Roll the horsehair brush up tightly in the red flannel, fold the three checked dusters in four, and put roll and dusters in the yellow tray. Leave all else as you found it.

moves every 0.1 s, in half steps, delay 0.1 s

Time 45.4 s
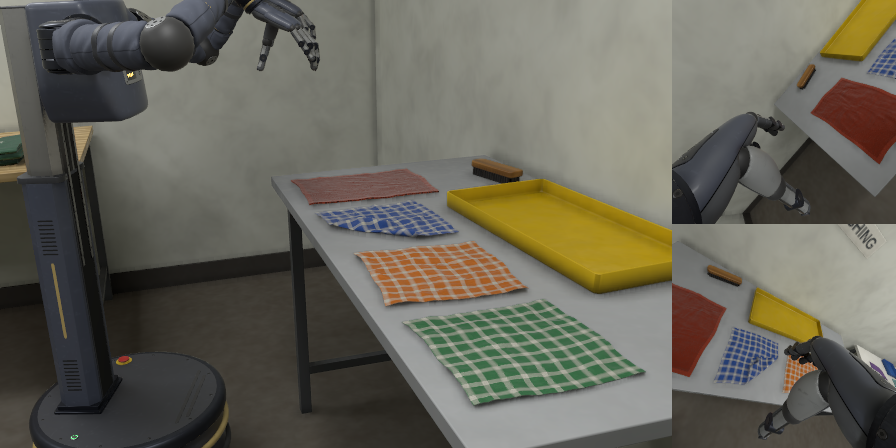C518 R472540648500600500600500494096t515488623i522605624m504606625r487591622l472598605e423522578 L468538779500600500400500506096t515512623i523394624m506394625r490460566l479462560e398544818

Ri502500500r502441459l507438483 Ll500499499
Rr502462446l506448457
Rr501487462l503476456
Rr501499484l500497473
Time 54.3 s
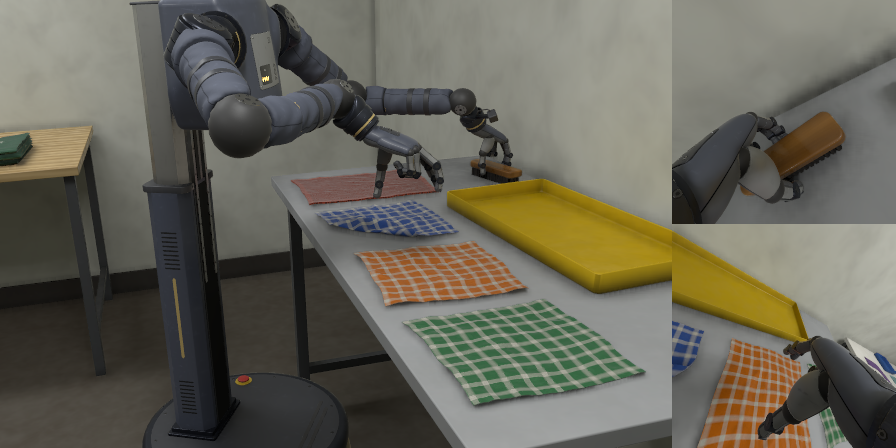C518 R530595583514599498598485485096t515488623i523606624m506606625r490540566l479539559e460549516 L607626734500600500412500453057t515490624i524418625m506418625r490460566l478461560e508574748

Lt500496500i500505500m500505500
Lt500496500i500505500m500505500
Lt500496500i500505500m500505500
Lt500496500i500505500m500505500
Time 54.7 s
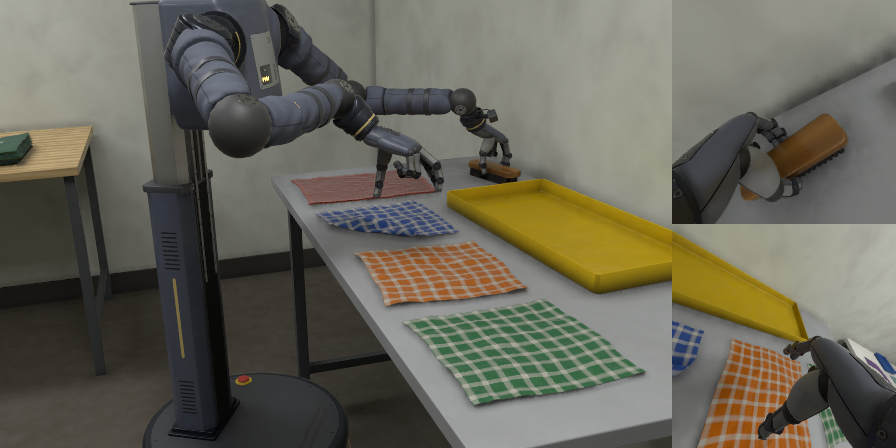C518 R530595583514599498598485485096t515488623i523606624m506606625r490540566l479539559e460549516 L607626734500600500412500453048t515487625i524424626m506424626r490460566l478461560e508574748

Li500502500m500502500
Lt501488498i499505499m500504498r500499498l501500498
Lt501479496i499508498m500508497r500500497
Lt501477496i499510498m500509497r500500497l501499497
Lt501477496i499512498m500512497r500500497
L498496500t501478496r500500497l501500497
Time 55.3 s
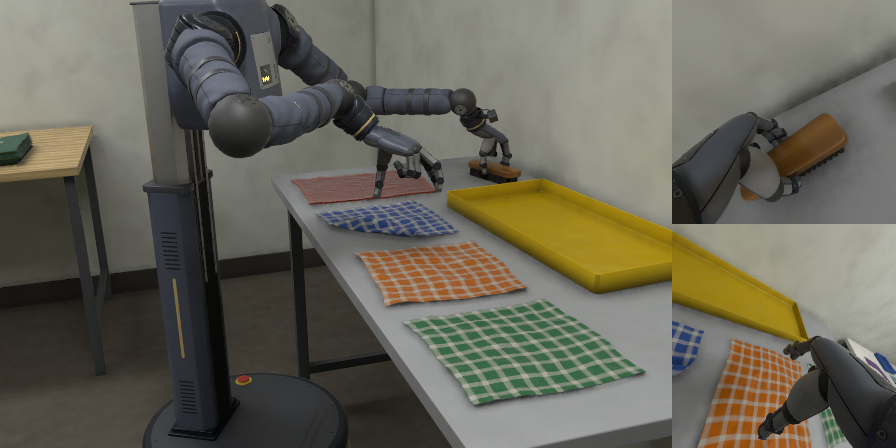C518 R530595583514599498598485485096t515488623i523606624m506606625r490540566l479539559e460549516 L607626734500600500412500453045t515484624i524425625m506425625r490460563l479460557e508574748

L500480500r500500497l500500498
L500462500r500500497l500500498
L500448500r500500497l500500498
L500442500
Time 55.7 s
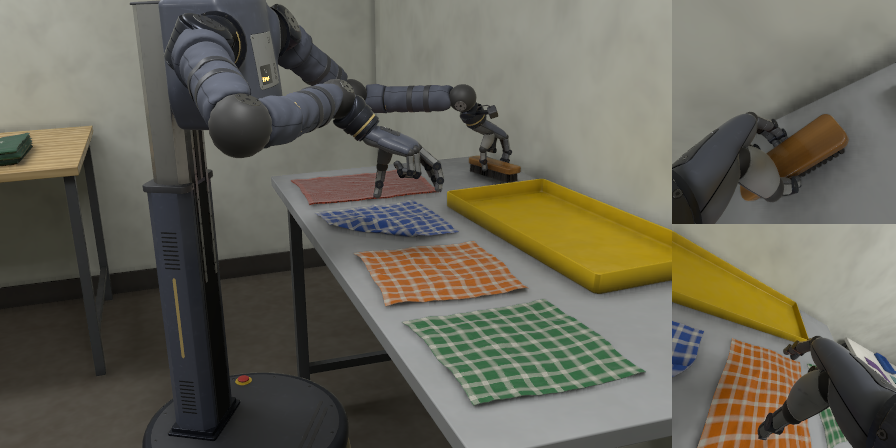C518 R530595583514599498598485485096t515488623i523606624m506606625r490540566l479539559e460549516 L607621734500600500412500453045t515485624i523425625m506425625r490460560l479460554e509573750

L500448500r500499498l500499498e505480513
L500462500e505482511
L500480500500500500500
L500492500r500499499l500499499
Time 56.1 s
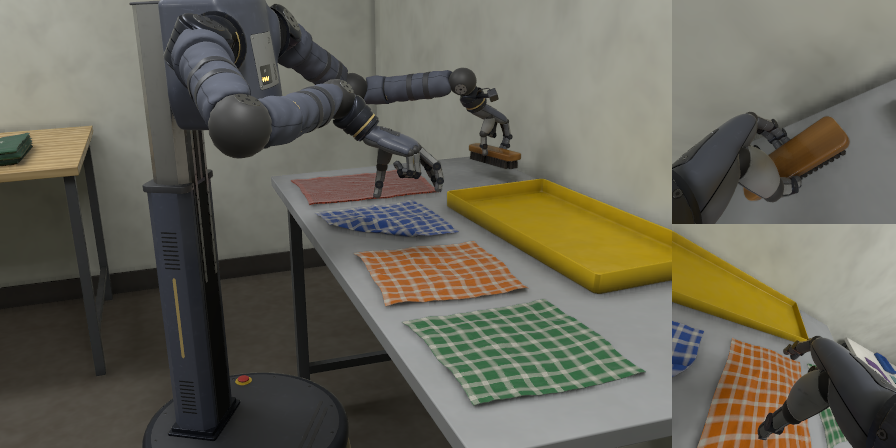C518 R530595583514599498598485485096t515488623i523606624m506606625r490540566l479539559e460549516 L607611734500600500412500453045t515485624i523425625m506425625r490459558l478459552e510569752

hold
hold
R494500483500502500500 L500476500t502477496r499499499
R485498467500506500500 L497452497500502500500
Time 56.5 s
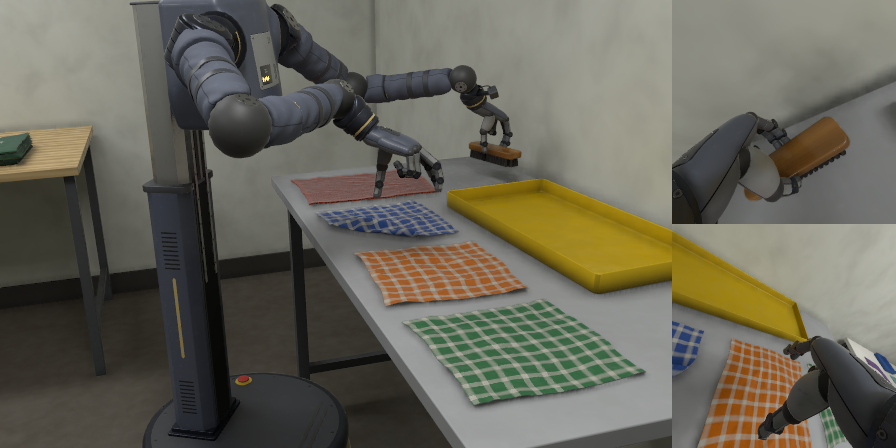C518 R529595581514599497598485484096t515488623i523606624m506606625r490540566l479539559e459549516 L608607734500600500412500453045t515485624i523425625m506425625r490458556l478458551e510569752

R480496454500508500500 L487442472500508500500
R478498448500508500500 L473450441500516500500
R478498448500508500500 L459468413500524500500
R482498453500508500500 L450488395500532500500
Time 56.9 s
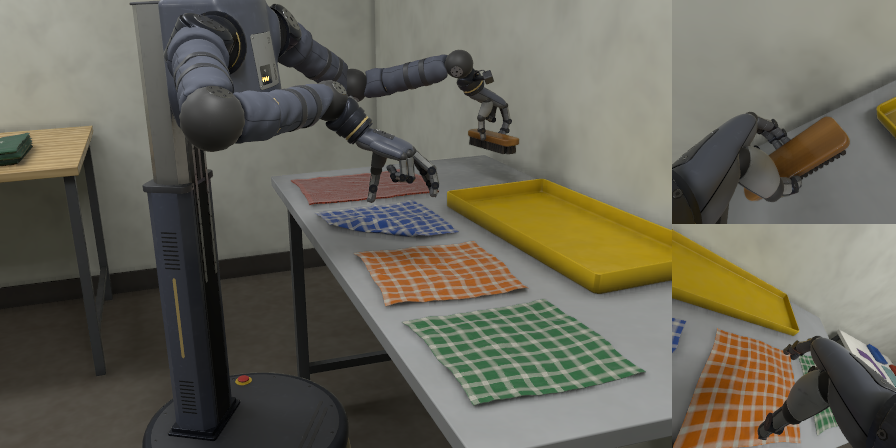C518 R525594571514599497597485479096t515488623i523606624m506606625r490540566l479539559e448544512 L602599723500600500407500463045t515485624i523425625m506425625r490458556l478458551e510567753

R486498462500506500500 L446500386500534500500
R489498474500504500500 L446502386500534500500
R494500485 L446500386499534502500e506514482
L446498386499534502500
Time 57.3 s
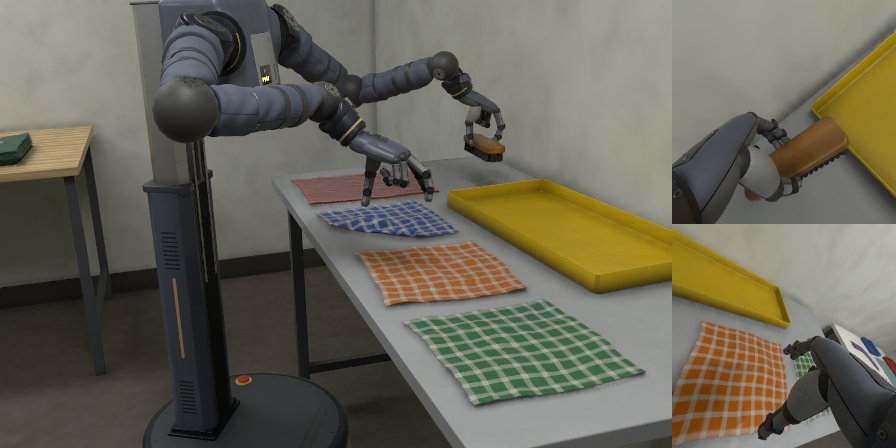C518 R523594565514599496596485476096t515488623i523606624m506606625r490540566l479539559e441541510 L589599695500600500400500492045t515485624i523425625m506425625r490458556l478458551e510571750

R500500498 L448498385500534500500
L448500385500534500500
L446500386498534500500
L446498386498534500500
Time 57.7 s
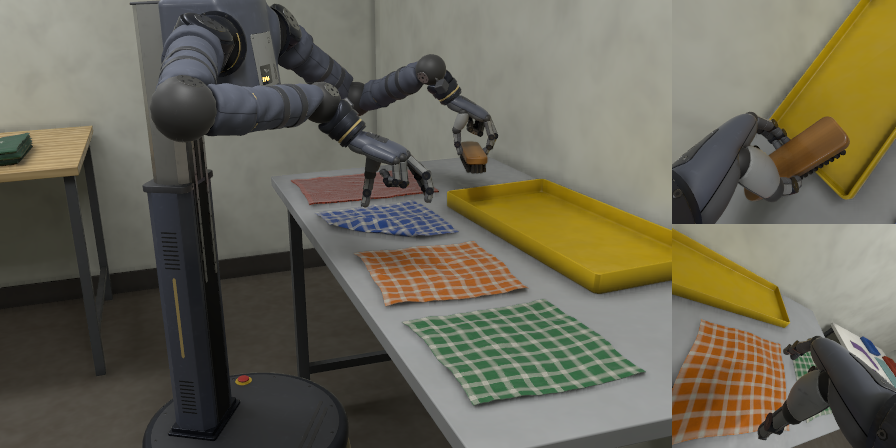C518 R523594565514599496596485476096t515488623i523606624m506606625r490540566l479539559e441541510 L577599669500600500402500518045t515485624i523425625m506425625r490458556l478458551e513576741

L449498387500534500500
L449500389500534500500
L451500397498530500500e523510443
L455498406498528500500
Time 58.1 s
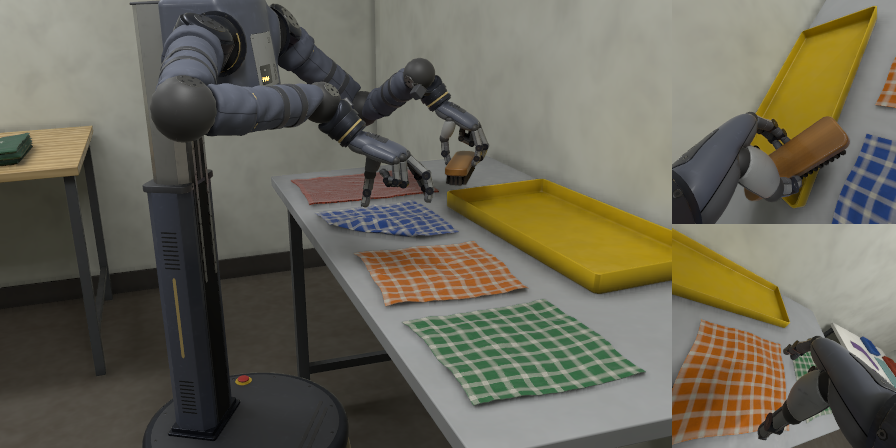C518 R523594565514599496596485476096t515488623i523606624m506606625r490540566l479539559e441541510 L567599648500600500408500539045t515485624i523425625m506425625r490458556l478458551e517580728

L463498421500524500500
L469500434500520500500
L476498448498514500500
L482498463498510500500
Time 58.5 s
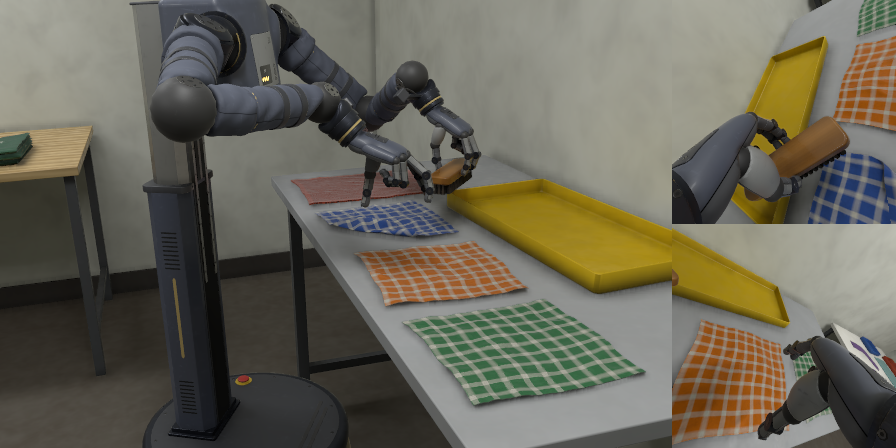C518 R523594565514599496596485476096t515488623i523606624m506606625r490540566l479539559e441541510 L560599633500600500415500552045t515485624i523425625m506425625r490458556l478458551e520582718

L489500482500506500500
L497500495
hold
hold
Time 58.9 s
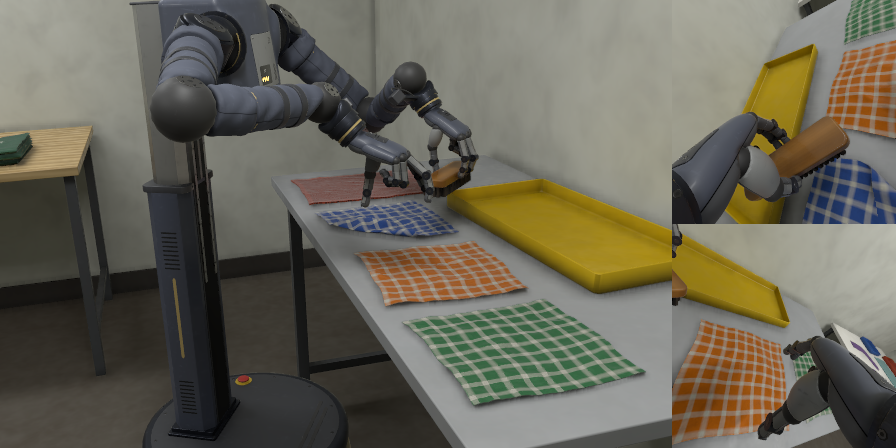C518 R523594565514599496596485476096t515488623i523606624m506606625r490540566l479539559e441541510 L559599631500600500416500555045t515485624i523425625m506425625r490458556l478458551e521582716

B500500503
B498500510
B496500521
R499498504 L499498504 B494500533
B492500544
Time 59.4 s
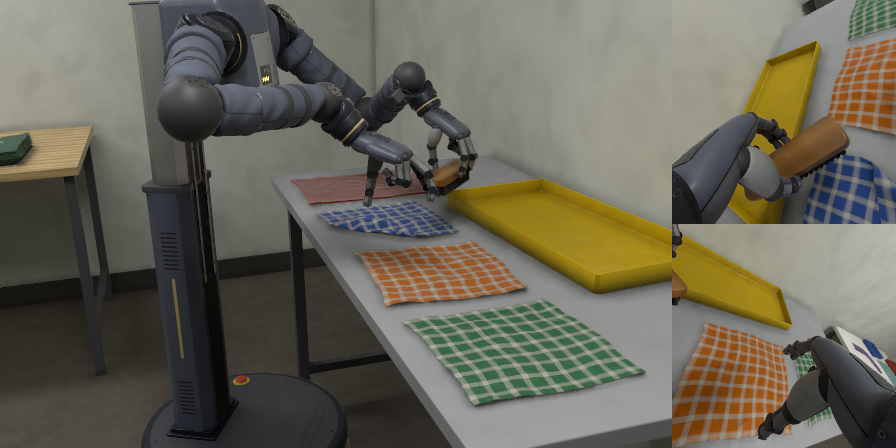C518 R526594571514599497597485481096t515488623i523606624m506606625r490540566l479539559e448541511 L558599638500600500413500549045t515485624i523425625m506425625r490458556l478458551e515582722

B491500553
R500500502 B490499560
L500498502 B488499567
B487499572
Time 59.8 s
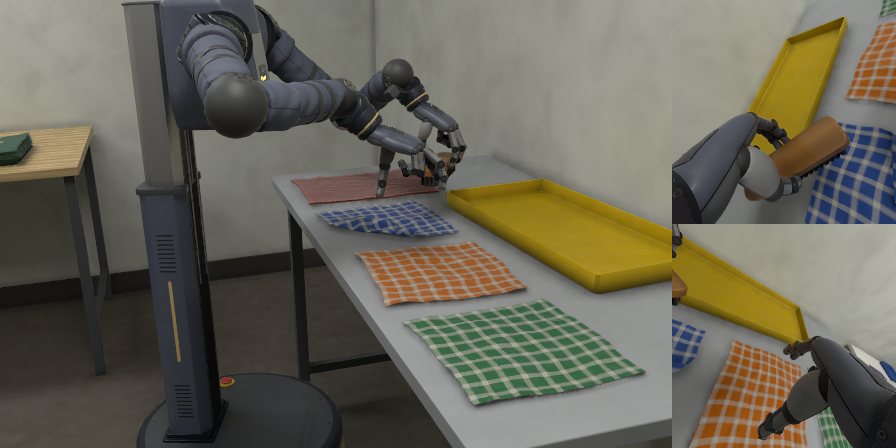C518 R535594591515599500599485499096t515488623i523606624m506606625r490540566l479539559e469541518 L554599663500600500406500533045t515485624i523425625m506425625r490458556l478458551e496582737

B487499575
B487499576
B486499577
R500500500 B486499575
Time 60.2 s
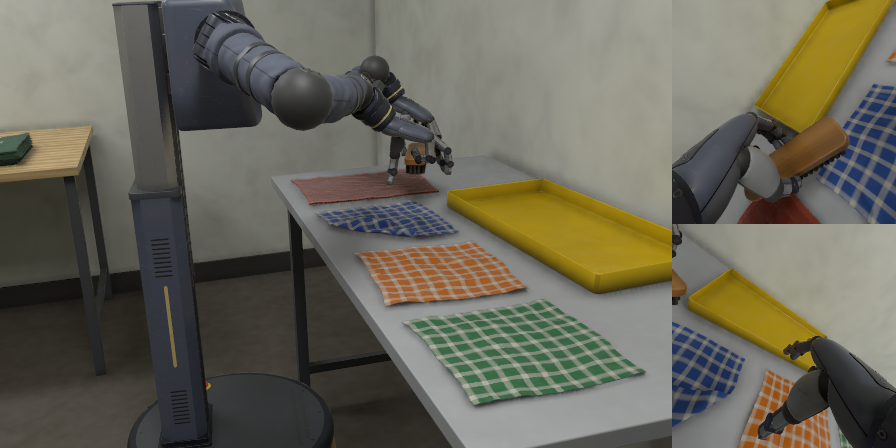C518 R540594617514599503596485522096t515488623i523606624m506606625r490540566l479539559e492541531 L542599692500600500401500510045t515485624i523425625m506425625r490458556l478458551e468582750

B487499572
B488499567
B490499561
B491499553
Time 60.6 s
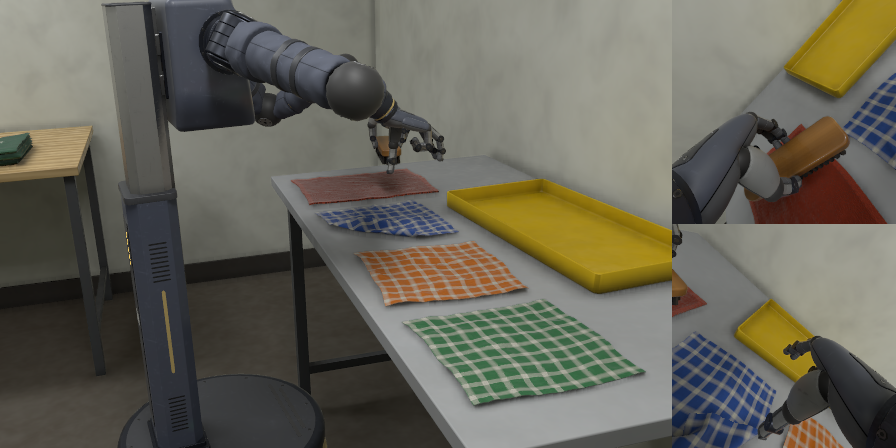C518 R539594641513599506590485542096t515488623i523606624m506606625r490540566l479539559e511541547 L525599715500600500401500489045t515485624i523425625m506425625r490458556l478458551e441582757

R501500498 L501500498 B492499544
B494499535
L499498497 B496500524
R501500498 B498500512
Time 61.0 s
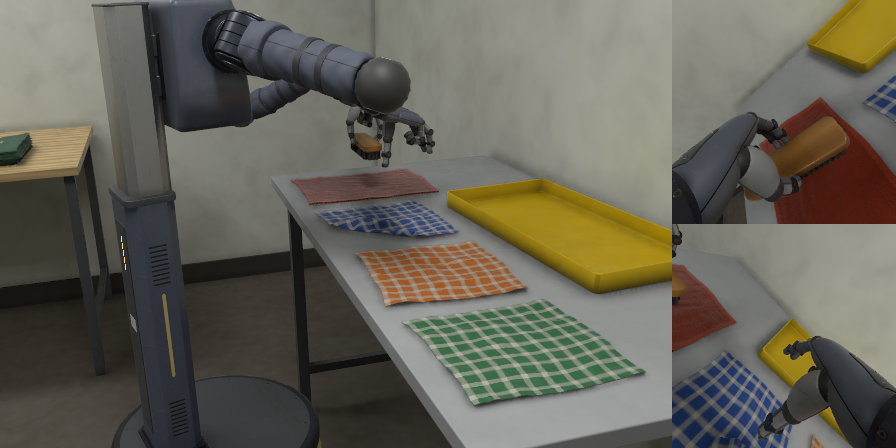C518 R536594654513599507584485552096t515488623i523606624m506606625r490540566l479539559e519541557 L515599725500600500402500478045t515485624i523425625m506425625r490458556l478458551e426582758

R502500497 L504500498
hold
L501498498
hold
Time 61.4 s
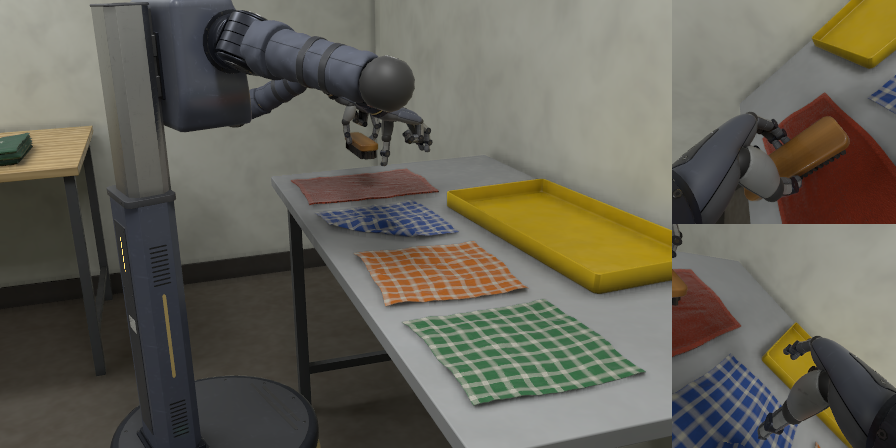C518 R537594654513599507584485552096t515488623i523606624m506606625r490540566l479539559e519541557 L515599725500600500403500478045t515485624i523425625m506425625r490458556l478458551e426582757

hold
hold
hold
L505518503500502500500
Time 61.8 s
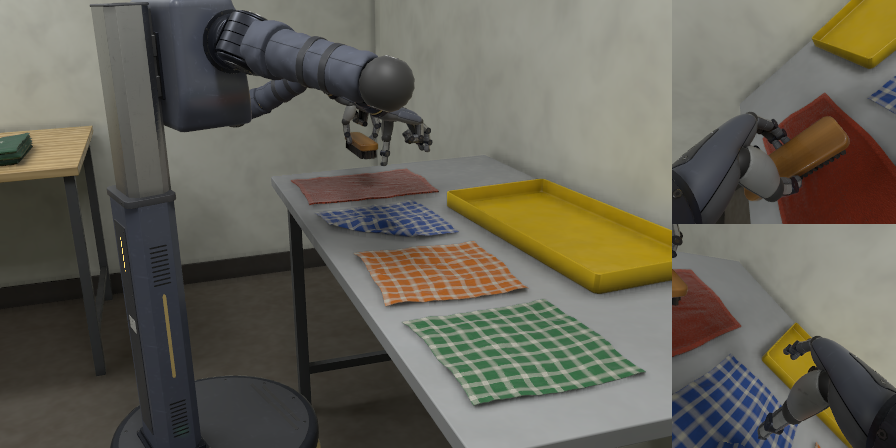C518 R536594654513599507584485552096t515488623i523606624m506606625r490540566l479539559e519541557 L515599725501600500402501478045t515485624i523425625m506425625r490458556l478458551e426582757

L509538508502504501500
L510556511503504502500
L512566512502506501500
L508566510
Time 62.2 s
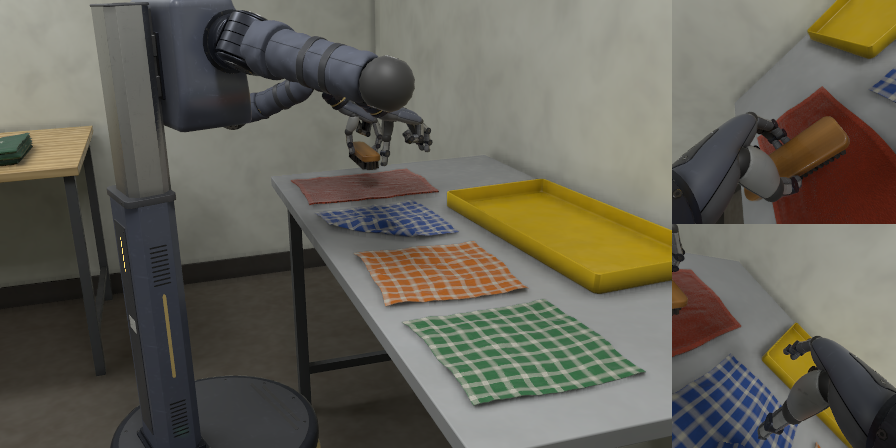C518 R536594654513599507584485552096t515488623i523606624m506606625r490540566l479539559e519541557 L517610727499600501402500481045t515485624i523425625m506425625r490458556l478458551e423584756

L504560505
L502548501501500498500
L500538500
L500524500
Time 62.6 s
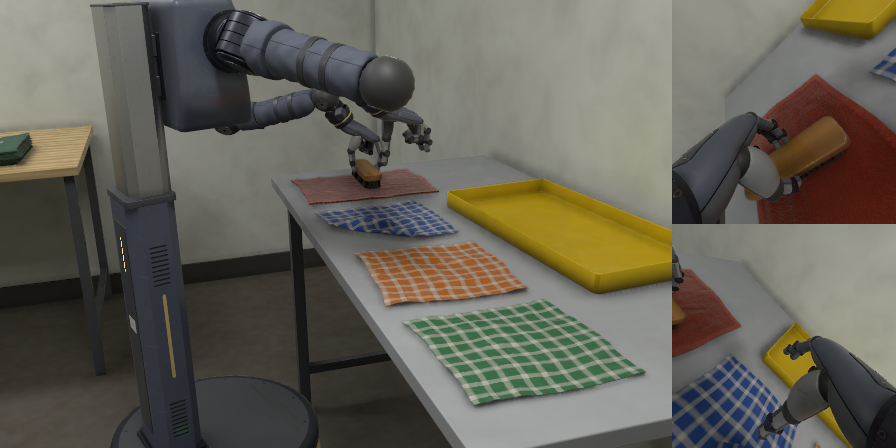C518 R536594654513599507584485552096t515488623i523606624m506606625r490540566l479539559e519541557 L518621728500600502402500482045t515485624i523425625m506425625r490458556l478458551e420587754

L498514499
L498510499
L500512500
hold
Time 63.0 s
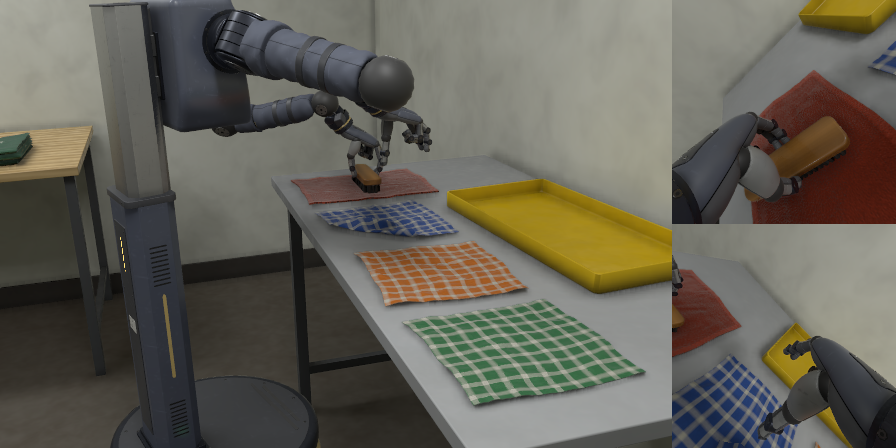C518 R536594654513599508584485552096t515488623i523606624m506606625r490540566l479539559e519541557 L517623728500600502402501482045t515486624i523426625m506426625r490458556l478458551e420588754

hold
Li500509498m499509497r500499499
hold
L502500501
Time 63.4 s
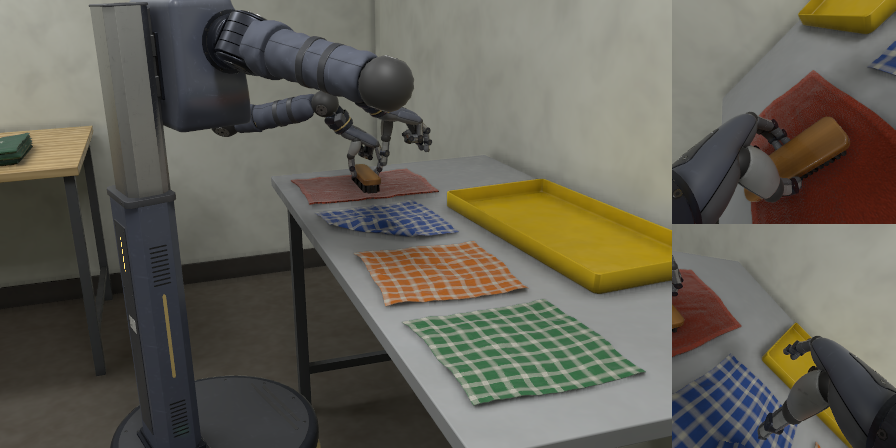C518 R536594654513599508584485552096t515488623i523606624m506606625r490540566l479539559e519541557 L517623728500600502402500482045t515486624i524427625m506427625r490457556l478458551e420588754

hold
hold
hold
hold
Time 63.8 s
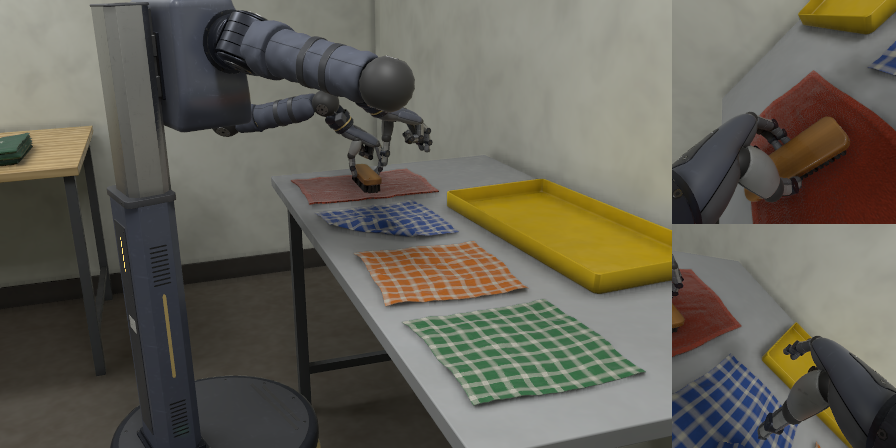C518 R536594654513599507584485552096t515488623i523606624m506606625r490540566l479539559e519541557 L518623728500600502402500482045t515486624i524426625m506426625r490457556l478458551e420588754

L500500500
hold
hold
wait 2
R484502514501502503500t500507501i500489501m500492500 Lt501487498i500505499m500505499
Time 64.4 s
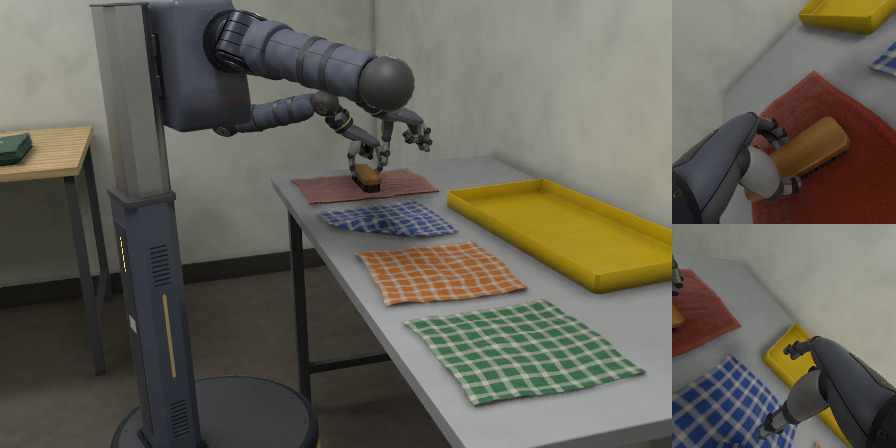C518 R536594654513599507584485552096t515488623i523606624m506606625r490540566l479539559e519541557 L518623728500600502402500482045t515486624i524426625m506426625r490457556l478458551e420588754

R465506530504504505500t500512501i500485501m500488500 Lt500499500i500501500m500501500
R447508547506506506500t500512501i501487500m500488500 Lt500501500i500499500m500499500
R433510560506510509500t500513500i501496500m500488500 L500498500t500502500i500497500m500497500
R421512571507512511500t500505500i500495500m500495500e535564608 L500486500t500503500i500496500m500496500
